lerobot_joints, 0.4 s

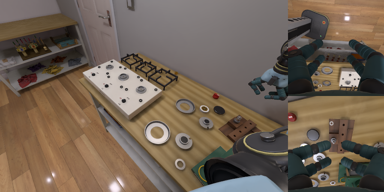R joints 45 120 -67 83 -73 77 -38, 215 -696 206, -6 -8 -100, -99 -8 6, 16, tips 19 -16 109, 19 17 109, -19 17 109, -19 -17 109. L joints 116 70 -75 129 -56 113 87, 302 240 370, 0 0 -100, 94 33 0, 49, tips 19 33 131, 19 -33 131, -19 -33 131, -19 33 131. Torso joints 736. Base. Head -29 46. Camera 121 -39 613, 61 -33 -72, -48 -88 0
{"right_j1.pos": 45.3, "right_j2.pos": 119.6, "right_j3.pos": -66.7, "right_j4.pos": 83.2, "right_j5.pos": -72.9, "right_j6.pos": 76.5, "right_j7.pos": -38.2, "right_grip.pos": 15, "right_thumb_x.pos": 18.6, "right_thumb_y.pos": -15.6, "right_thumb_z.pos": 109.2, "right_index_x.pos": 18.6, "right_index_y.pos": 16.8, "right_index_z.pos": 109.2, "right_middle_x.pos": -18.6, "right_middle_y.pos": 16.9, "right_middle_z.pos": 109.3, "right_ring_x.pos": -18.6, "right_ring_y.pos": -16.7, "right_ring_z.pos": 109.4, "left_j1.pos": 115.7, "left_j2.pos": 70.0, "left_j3.pos": -75.2, "left_j4.pos": 129.2, "left_j5.pos": -56.5, "left_j6.pos": 112.9, "left_j7.pos": 86.7, "left_grip.pos": 44, "left_thumb_x.pos": 18.5, "left_thumb_y.pos": 32.6, "left_thumb_z.pos": 131.4, "left_index_x.pos": 18.6, "left_index_y.pos": -32.9, "left_index_z.pos": 131.1, "left_middle_x.pos": -18.6, "left_middle_y.pos": -32.8, "left_middle_z.pos": 131.1, "left_ring_x.pos": -18.6, "left_ring_y.pos": 32.8, "left_ring_z.pos": 131.0, "t1.pos": 736.1, "forward.pos": 0.0, "left.pos": 0.0, "turn_left.pos": 0.0, "pan.pos": -28.6, "tilt.pos": 45.8}

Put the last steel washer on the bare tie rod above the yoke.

{"right_j1.pos": 39.2, "right_j2.pos": 109.3, "right_j3.pos": -62.6, "right_j4.pos": 67.2, "right_j5.pos": -70.8, "right_j6.pos": 78.8, "right_j7.pos": -9.0, "right_grip.pos": 9, "right_thumb_x.pos": 18.6, "right_thumb_y.pos": -14.0, "right_thumb_z.pos": 108.5, "right_index_x.pos": 18.6, "right_index_y.pos": 13.6, "right_index_z.pos": 107.9, "right_middle_x.pos": -18.6, "right_middle_y.pos": 13.5, "right_middle_z.pos": 107.9, "right_ring_x.pos": -18.6, "right_ring_y.pos": -13.6, "right_ring_z.pos": 108.1, "left_j1.pos": 115.7, "left_j2.pos": 70.1, "left_j3.pos": -75.1, "left_j4.pos": 129.3, "left_j5.pos": -56.4, "left_j6.pos": 112.9, "left_j7.pos": 86.7, "left_grip.pos": 45, "left_thumb_x.pos": 18.5, "left_thumb_y.pos": 32.7, "left_thumb_z.pos": 131.4, "left_index_x.pos": 18.6, "left_index_y.pos": -32.6, "left_index_z.pos": 131.1, "left_middle_x.pos": -18.6, "left_middle_y.pos": -33.0, "left_middle_z.pos": 131.1, "left_ring_x.pos": -18.6, "left_ring_y.pos": 32.7, "left_ring_z.pos": 131.3, "t1.pos": 736.1, "forward.pos": -0.2, "left.pos": 0.2, "turn_left.pos": 0.0, "pan.pos": -28.5, "tilt.pos": 45.8}
